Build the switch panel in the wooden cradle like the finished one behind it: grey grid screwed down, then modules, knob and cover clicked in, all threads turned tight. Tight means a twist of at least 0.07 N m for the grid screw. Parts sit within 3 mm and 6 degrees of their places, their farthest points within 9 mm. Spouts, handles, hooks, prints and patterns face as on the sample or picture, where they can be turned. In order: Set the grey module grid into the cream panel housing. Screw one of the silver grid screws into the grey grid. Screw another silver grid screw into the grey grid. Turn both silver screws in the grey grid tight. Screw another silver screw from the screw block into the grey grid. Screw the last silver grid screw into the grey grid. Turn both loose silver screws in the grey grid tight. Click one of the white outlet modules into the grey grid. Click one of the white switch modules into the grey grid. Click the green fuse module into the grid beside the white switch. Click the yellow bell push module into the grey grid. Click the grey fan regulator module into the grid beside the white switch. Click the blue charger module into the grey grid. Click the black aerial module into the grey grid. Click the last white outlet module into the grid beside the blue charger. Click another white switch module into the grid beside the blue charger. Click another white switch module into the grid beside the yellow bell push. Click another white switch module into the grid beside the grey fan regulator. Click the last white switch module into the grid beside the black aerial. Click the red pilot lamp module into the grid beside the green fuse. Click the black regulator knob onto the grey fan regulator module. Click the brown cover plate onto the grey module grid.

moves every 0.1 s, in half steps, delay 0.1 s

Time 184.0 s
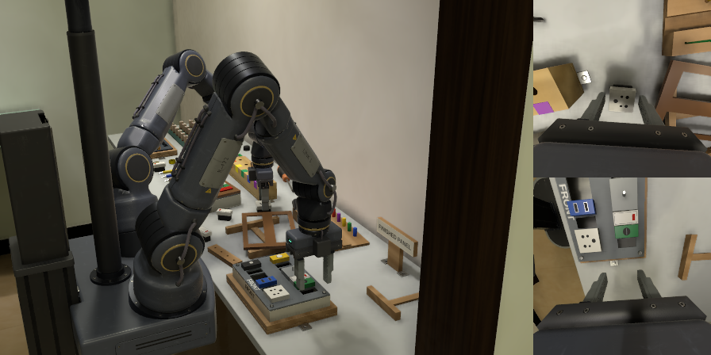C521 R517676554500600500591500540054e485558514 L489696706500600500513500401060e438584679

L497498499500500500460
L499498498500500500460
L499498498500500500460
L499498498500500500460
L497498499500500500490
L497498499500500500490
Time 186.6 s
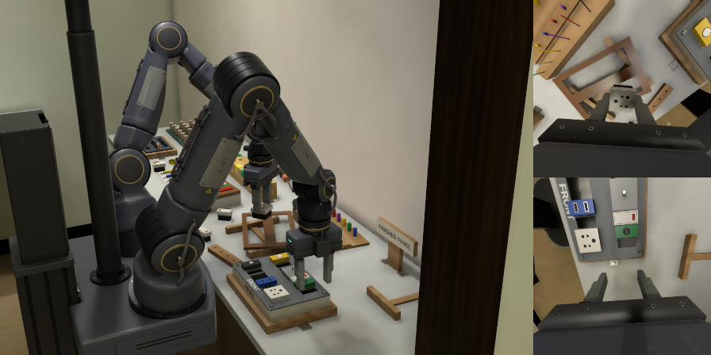C521 R517676554500600500591500540054e485558514 L489674646500600501450500413043e431563659

L496500367500538500500
L497500365498536501500
L496498367498536501500
L496498369500536500500
L497498371499536498500
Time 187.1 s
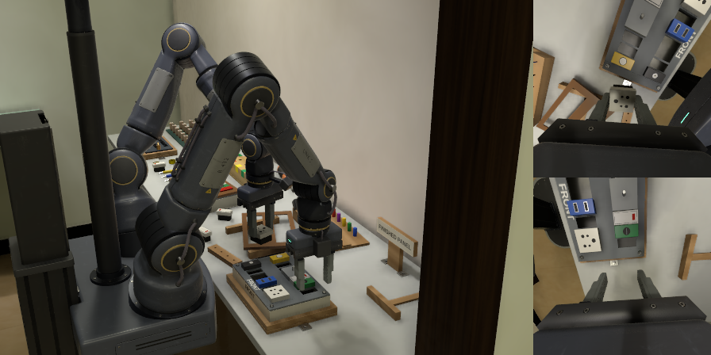C521 R517677554500600500591500540054e485558514 L488674611500600501424500435043e443563649

L497500371497534499500
L497508393498530501500
L497516416500524500500
L498522454500516500500
L499522485
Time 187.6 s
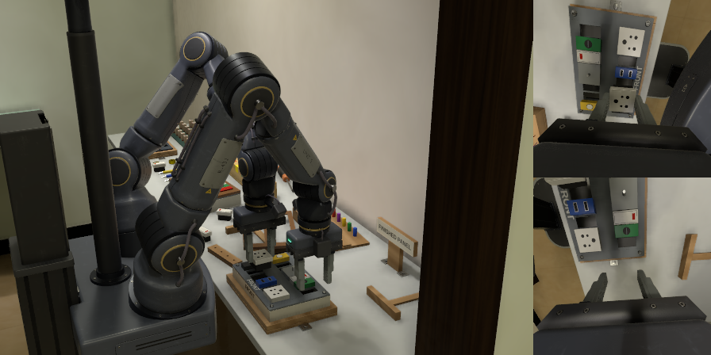C521 R517677554500600500591500540054e485558514 L488677583500600501409500458043e456566634

L498514501
hold
hold
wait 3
L499500503
hold
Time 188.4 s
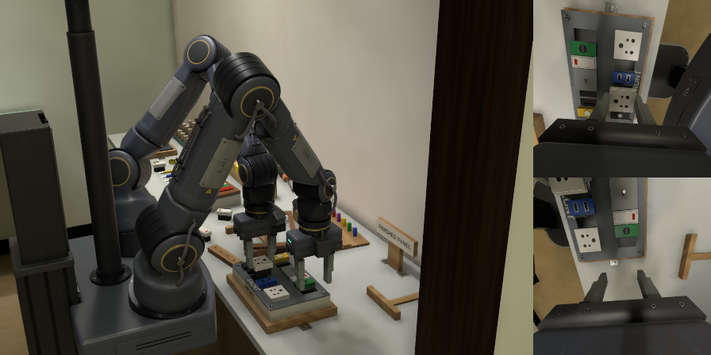C521 R517677554500600500591500540054e485558514 L488679582500600500409500459043e459568632

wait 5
L496502500
L496506500
L496512500
L497516499500502500500
L498518501
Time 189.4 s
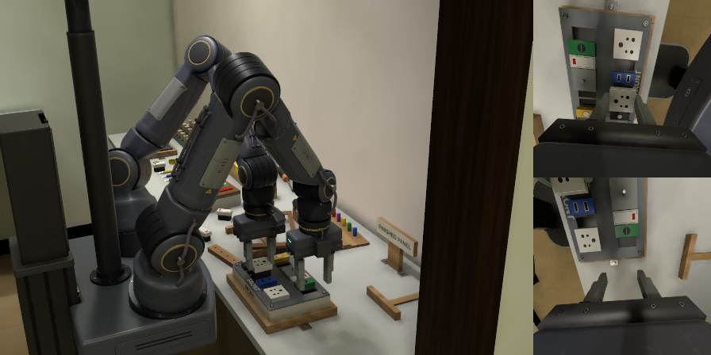C521 R517677554500600500591500540054e485558514 L488681582500600500409500459043e460569632

L498518501
L498516501
L498514501
L498508501
hold
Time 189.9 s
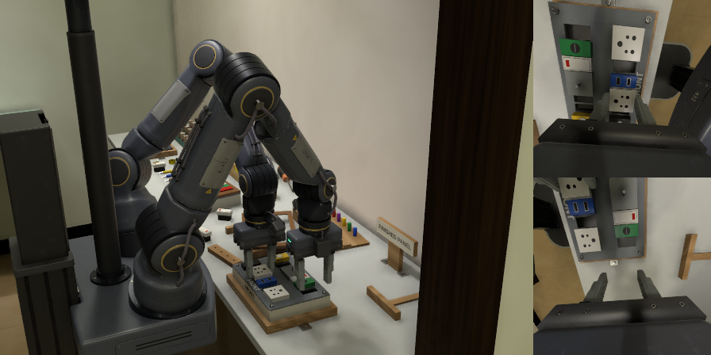C521 R517677554500600500591500540054e485558514 L488686582499600500408500460043e462571630

hold
L498502501
L498506501500500500511
hold
hold
hold
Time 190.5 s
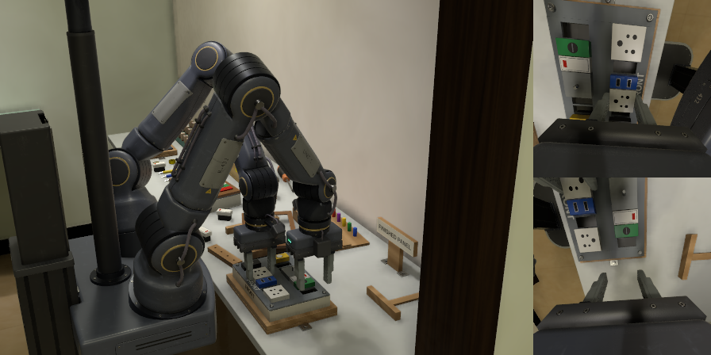C521 R517677554500600500591500540054e485558514 L488687582499600500408500460043e463571630

hold
hold
hold
L498492501
L498486501
L498482501
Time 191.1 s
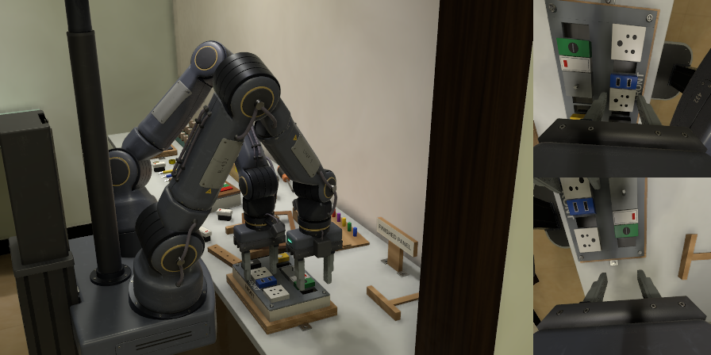C521 R517677554500600500591500540054e485558514 L488686582499600501408500460054e463571630

L498482501499500498470
L498486501
L498492501
hold
hold
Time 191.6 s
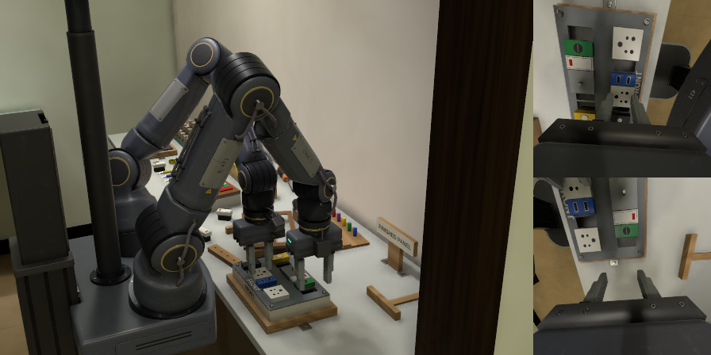C521 R517677554500600500591500540054e485558514 L488683582500600500408500460025e461569631

L498500501500500500496
hold
hold
L498504501
L498508501
L496510501
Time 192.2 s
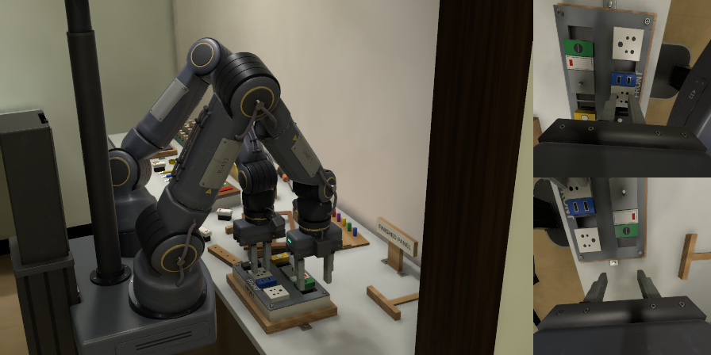C521 R517677554500600500591500540054e485558514 L488684583500600500408500460020e461570631

L496510501
L498508501
L498508501
hold
hold
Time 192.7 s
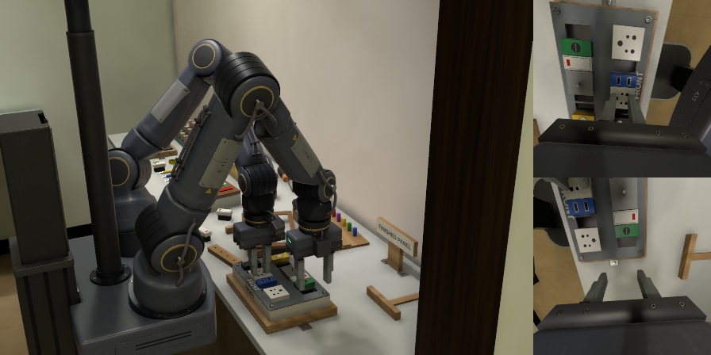C521 R517676554500600500591500540054e485558514 L488685583500600500408500460020e462570630

L498510501
L498516501
L498520501
L498526501
L498530501
L498532501
L498534501
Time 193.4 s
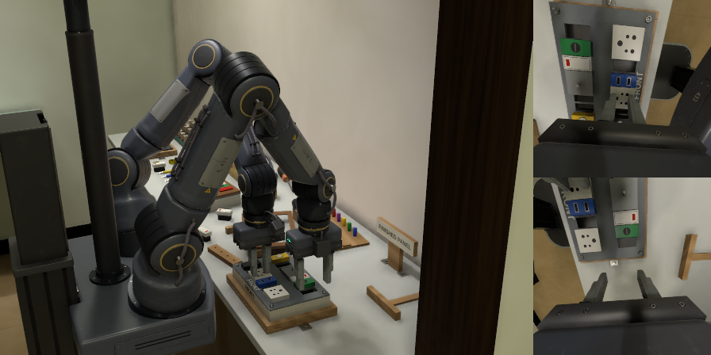C521 R517677554500600500591500540054e486558514 L488685583500600500408500460020e462570630

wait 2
L498518501
L498502501
L498492501
L498482501
L498468501
L498458501
